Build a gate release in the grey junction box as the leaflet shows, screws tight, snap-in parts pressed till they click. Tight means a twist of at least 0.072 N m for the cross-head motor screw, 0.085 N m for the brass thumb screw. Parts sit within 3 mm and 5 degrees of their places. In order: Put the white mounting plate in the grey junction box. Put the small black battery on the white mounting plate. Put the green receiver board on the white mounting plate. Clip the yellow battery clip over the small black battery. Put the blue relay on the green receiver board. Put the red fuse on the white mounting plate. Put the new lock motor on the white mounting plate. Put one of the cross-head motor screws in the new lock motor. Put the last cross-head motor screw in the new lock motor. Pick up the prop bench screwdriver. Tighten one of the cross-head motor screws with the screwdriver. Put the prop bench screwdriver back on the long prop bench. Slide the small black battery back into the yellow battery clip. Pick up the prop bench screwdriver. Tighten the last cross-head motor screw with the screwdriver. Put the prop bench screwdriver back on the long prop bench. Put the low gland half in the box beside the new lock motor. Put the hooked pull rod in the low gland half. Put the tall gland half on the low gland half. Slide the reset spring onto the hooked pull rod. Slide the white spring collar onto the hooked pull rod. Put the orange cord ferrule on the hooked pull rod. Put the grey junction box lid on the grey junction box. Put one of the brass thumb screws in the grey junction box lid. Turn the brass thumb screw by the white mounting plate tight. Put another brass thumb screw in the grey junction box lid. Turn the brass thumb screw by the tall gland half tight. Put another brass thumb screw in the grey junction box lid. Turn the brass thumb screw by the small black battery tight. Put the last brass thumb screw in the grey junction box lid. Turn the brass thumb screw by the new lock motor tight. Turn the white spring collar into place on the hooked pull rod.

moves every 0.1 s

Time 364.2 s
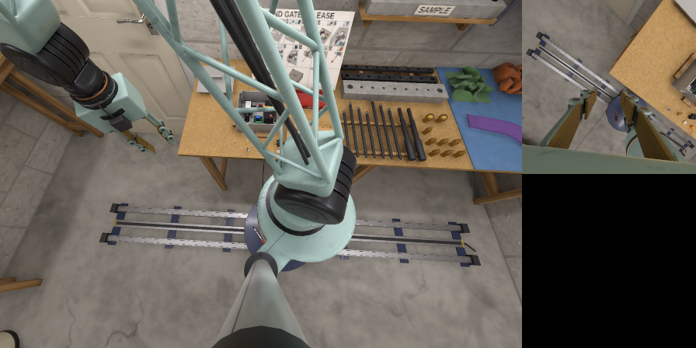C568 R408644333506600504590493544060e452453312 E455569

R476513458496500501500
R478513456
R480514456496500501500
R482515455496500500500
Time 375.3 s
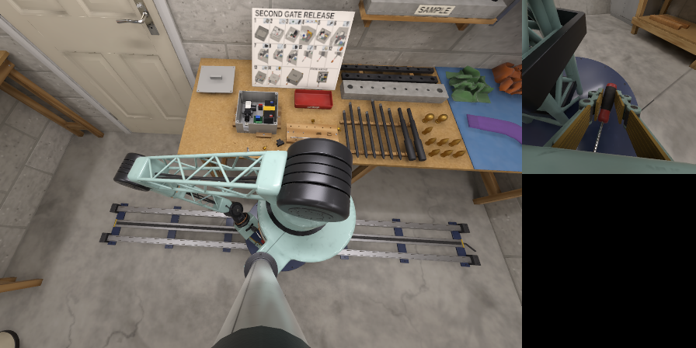C568 R506807253555564446430500429030e382665316 E455569

R493494502
R485489505500499500500
R474486507500497502500
R465484508499496503500
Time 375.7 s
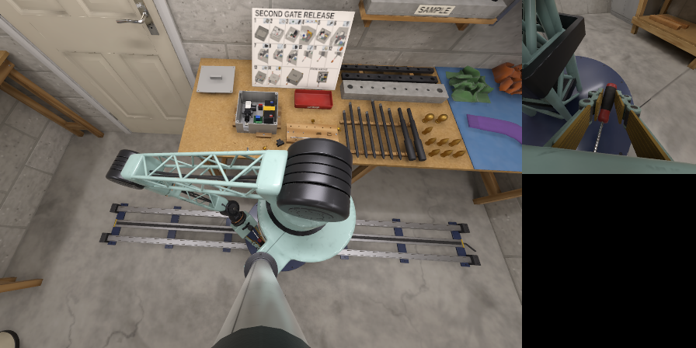C568 R501804254554565446430499428030e379658316 E455569

R460485507498495505500
R459488506497494506500
R458489506498494507500
R457488505498494507500
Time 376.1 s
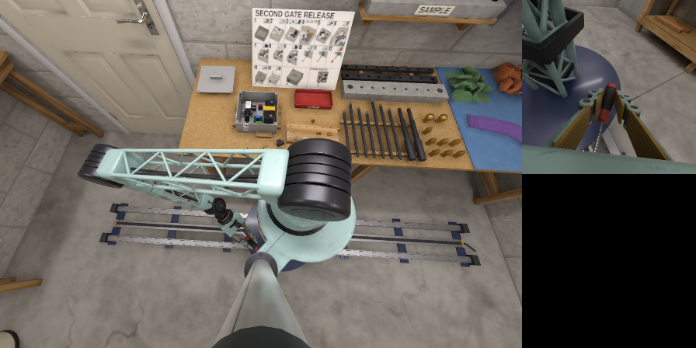C568 R481797258553569450438491422030e372641312 E455569

R458486504498494507500
R458485504498494507500
R458484504497495508500
R459484503497494508500
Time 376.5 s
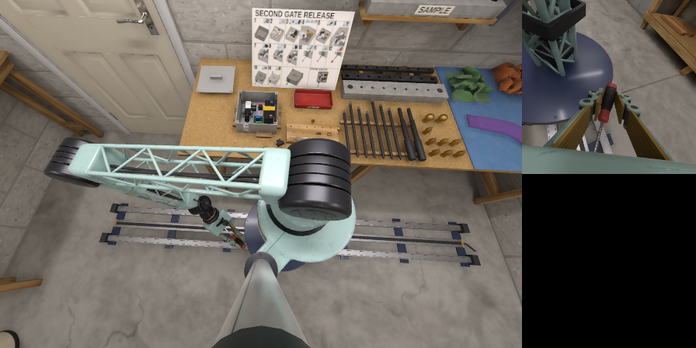C568 R465791259550572453446484417030e367624308 E455569

R460483502498494507500
R460482501499494507500
R460480501498494507500
R461478500498494507500
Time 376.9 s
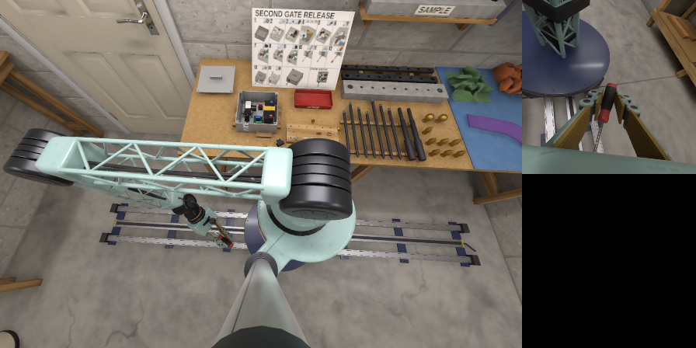C568 R445782260546577456458475413030e364607303 E455569

R462477500498495507500
R464476500499497506500
R465473500500501505500
R466471500500504504500
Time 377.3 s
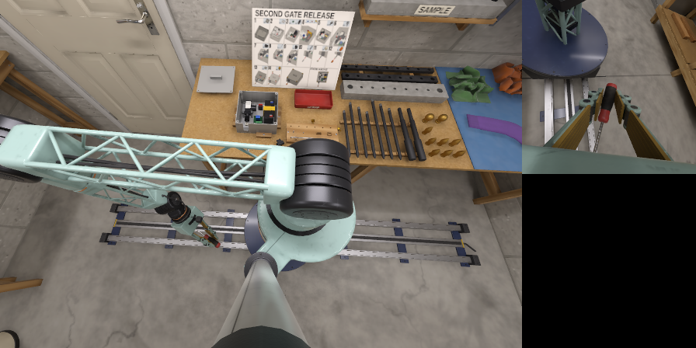C568 R429771260541581457464471411030e364589300 E455569

R467470500500505504500
R469469499500505503500
R470468499500506503500
R470468500499506503500
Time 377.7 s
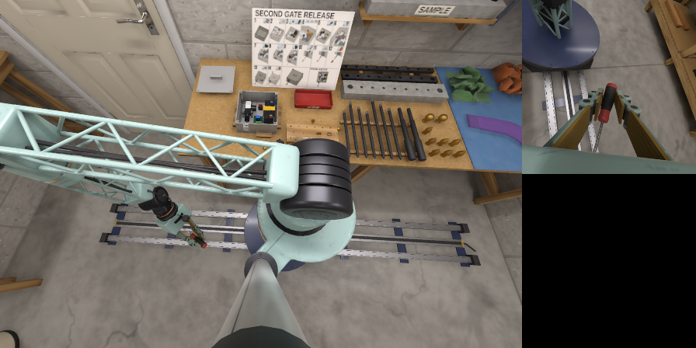C568 R416760260534583456460470413030e365571300 E455569

R470467500499506503500
R472466500499505503500
R473465500499505504500
R473465500499506504500
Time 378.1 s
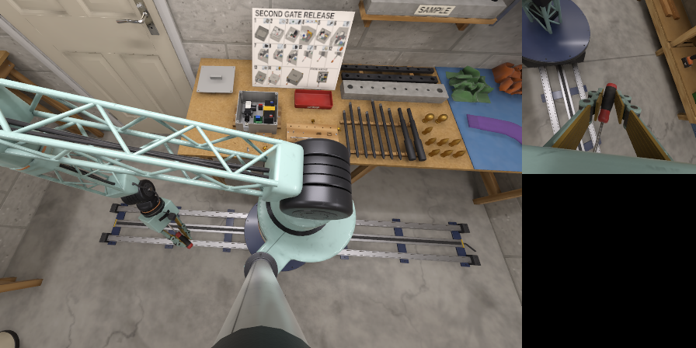C568 R402743260525585453454467417030e369553301 E455569

R474465500499506503500
R475464499499505503500
R476463499499505504500
R476462499499505504500
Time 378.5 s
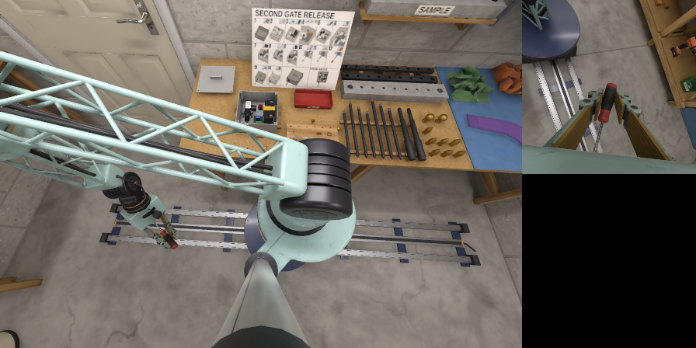C568 R391727260516586451449465421030e375536301 E455569

R477461500498506504500
R479462500498506503500
R480461500498505504500
R481461499498505504500
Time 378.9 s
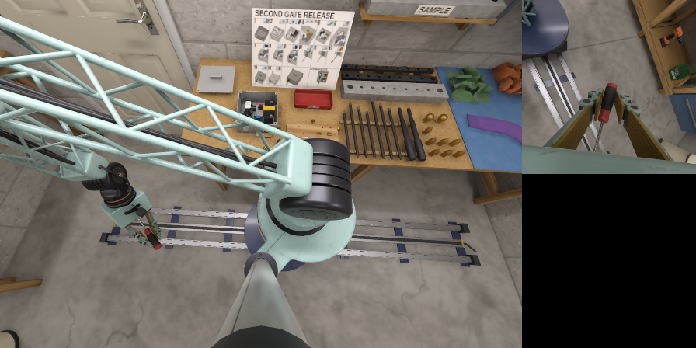C568 R381710260507586449445461426030e383519302 E455569

R482460499498505504500
R483459499498505503500
R484458499498505503500
R485459499498505504500
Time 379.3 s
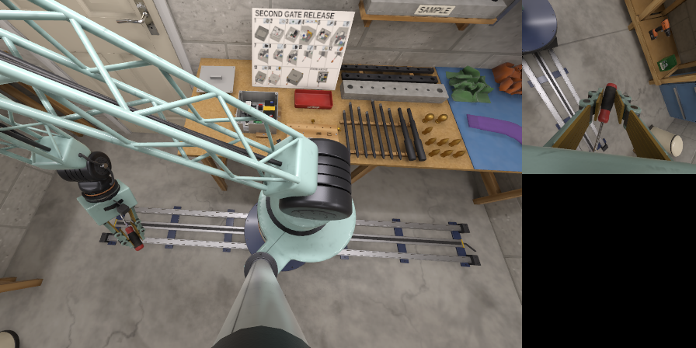C568 R375694260499585448442457431030e393502301 E455569

R486459499498505504500
R487458499497505504500
R488457499497505504500
R489457500497505504500
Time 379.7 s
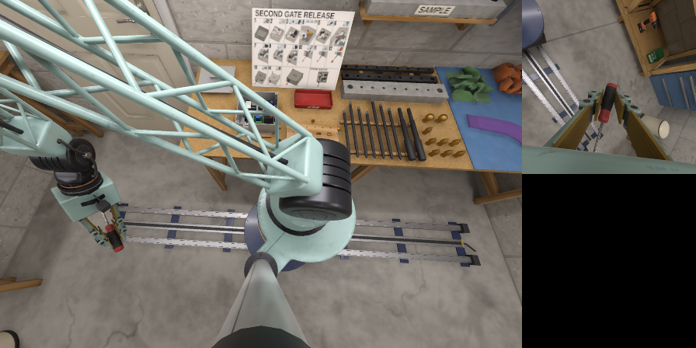C568 R368673259488584446439451438030e405487300 E455569

R490457499497505504500
R491457500497505504500
R492460507497507504500
R493465518496510503500
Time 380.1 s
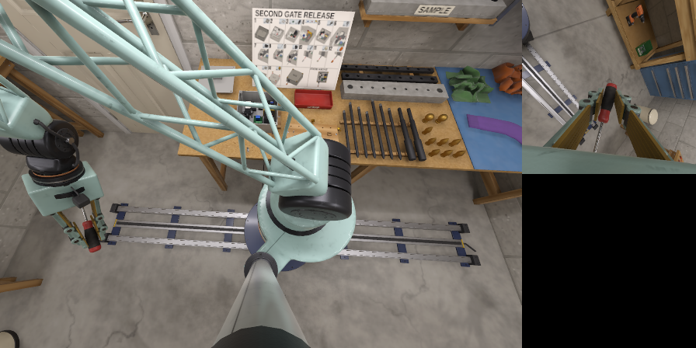C568 R364654260478581446436446445030e419473300 E455569

R495475530495512501500
R497485539495513499500
R497491544495514498500
R499493544495514498500
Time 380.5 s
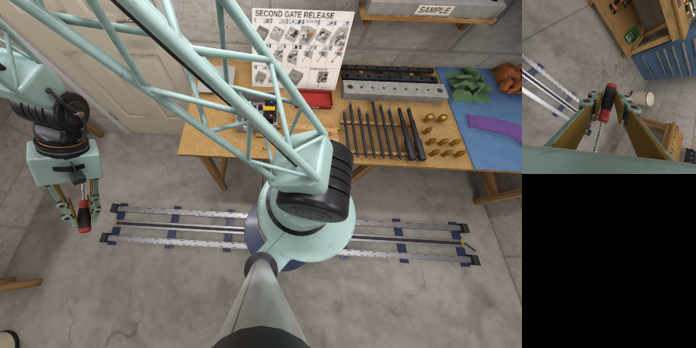C568 R363646276468577445427443463030e427469311 E455569

R501492544496514498500
R502492543497514498500
R503492543497514498500
R504492543497514499500
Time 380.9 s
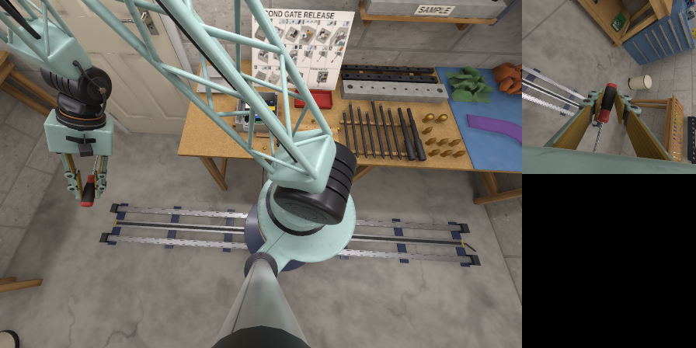C568 R363642295459574448419443483030e433468324 E455569

R505491543496514499500
R506491543496514499500
R507491543496514499500
R509491542496514499500
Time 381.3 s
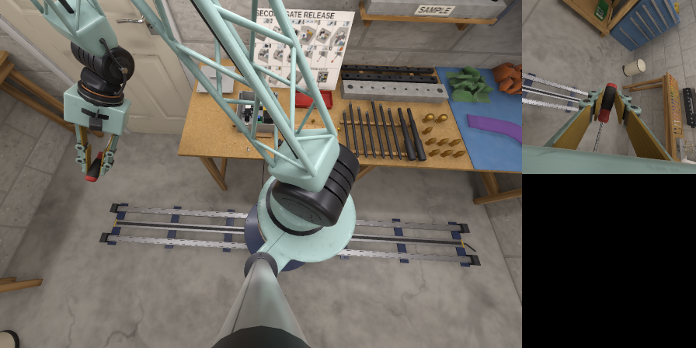C568 R366638314449571452417444505030e442466335 E455569

R510492542496514499500
R511493542496514499500
R514497541496514498500
R518502539495514498500
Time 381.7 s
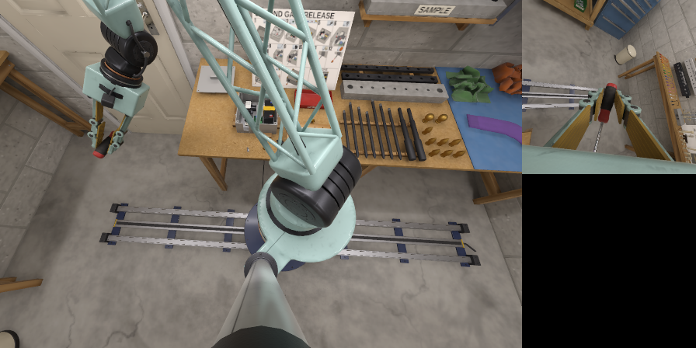C568 R371636333441569459420447526030e450465344 E455569

R520510536493514497500
R523516534492514496500
R525519532492514495500
R526519530492514495500
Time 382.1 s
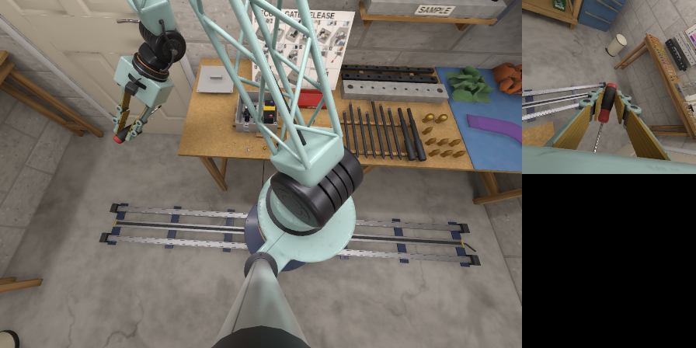C568 R381641348436567463425455549030e455470358 E455569

R527519529492513495500
R528519528491513494500
R530519527491514495500
R530519526491514495500
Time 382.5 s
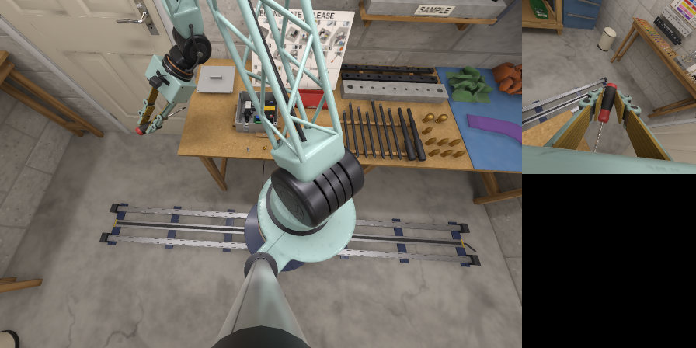C568 R394650360433566467435468569030e461477374 E455569

R531519525491514496500
R531518523491514496500
R531517522491514496500
R531516520491514496500
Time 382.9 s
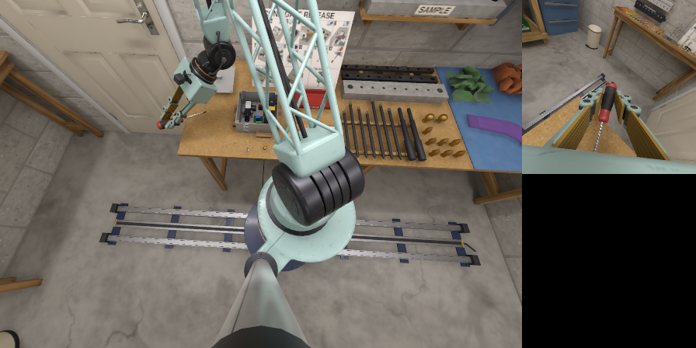C568 R407658371429565473451482585030e470485389 E455569

R529515518491513496500
R527514516492512497500
R524515514493510497500
R520515511494509498500
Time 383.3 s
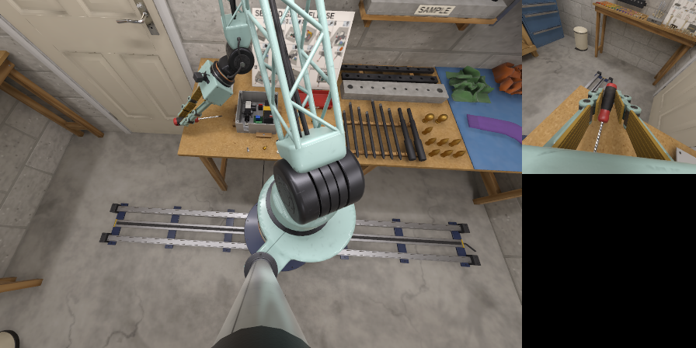C568 R419664378426564478467496594030e480492400 E455569

R512510506496505498500
hold
hold
hold
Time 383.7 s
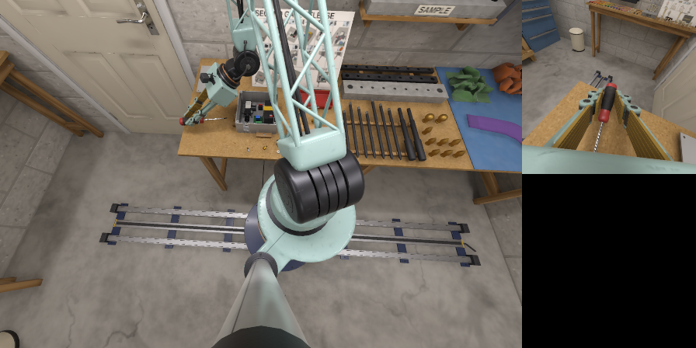C568 R423667380426564479472500596030e483494403 E455569

R501509500500501500500
R503518501
R502522502499501500500
R501519500
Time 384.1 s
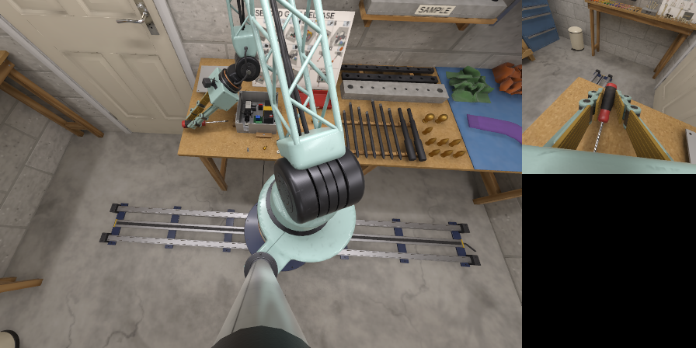C568 R423673380426564479472500596030e482501408 E455569

R500515500
R500511500
R500505501
hold
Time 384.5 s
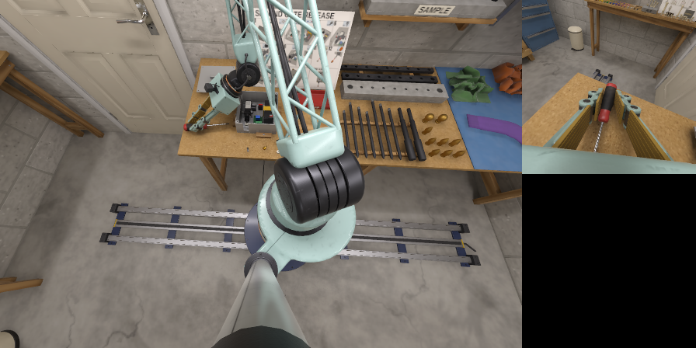C568 R423677380426564479473500596030e481506412 E455569

hold
R500501500
R500500500501501500522
hold
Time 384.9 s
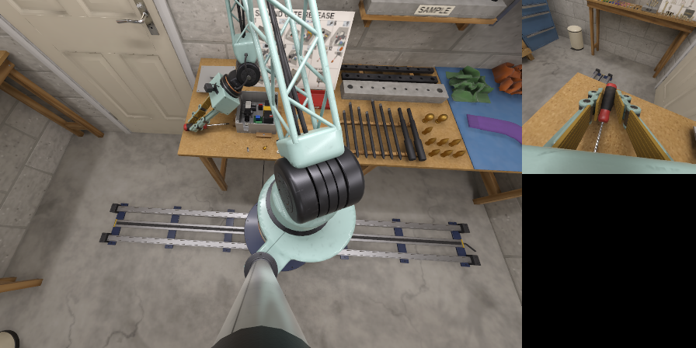C568 R423677380426564480473500596030e481506412 E455569

hold
hold
hold
hold
R500499500
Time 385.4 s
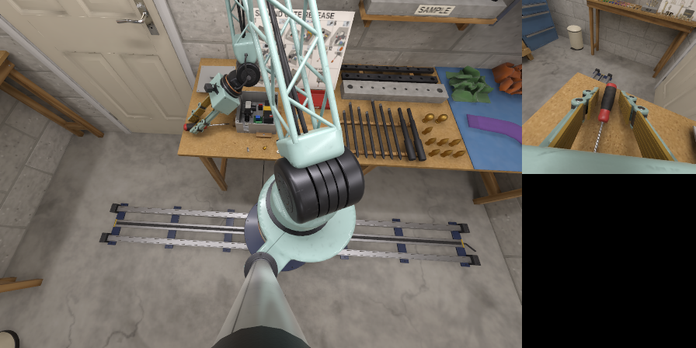C568 R423677380426564480473500596052e481506411 E455569

R500491500
R500483499
R501477499500499500500
R500476500500497501500
